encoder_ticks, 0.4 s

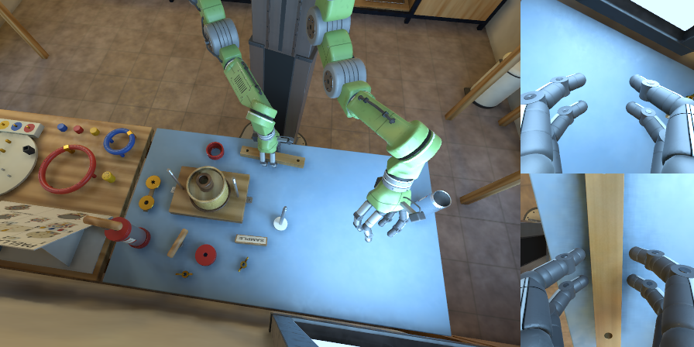R joints -48 -24 70 43 39 -100 68, 327 130 24, -4 17 -99, 98 18 -1, 49, tips 18 -32 147, 18 33 147, -18 32 146, -18 -32 147. L joints 37 -13 75 56 43 -107 128, 533 490 240, 48 17 -86, 58 -80 17, 49, tips 18 32 147, 18 -32 147, -18 -32 147, -18 32 147. Torso joints 823. Base. Camera 776 269 909, -37 -16 -91, -39 92 0
1500,1776,2842,2538,2490,910,2821,49,18,-32,147,18,33,147,-18,32,146,-18,-32,147,2469,1901,2901,2680,2539,827,3499,49,18,32,147,18,-32,147,-18,-32,147,-18,32,147,823,0,0,2048

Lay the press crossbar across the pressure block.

1499,1779,2834,2537,2485,920,2816,48,18,-31,147,18,31,147,-18,31,146,-18,-31,147,2469,1901,2901,2680,2539,827,3499,49,18,32,147,18,-32,146,-18,-32,146,-18,32,147,823,0,0,2048
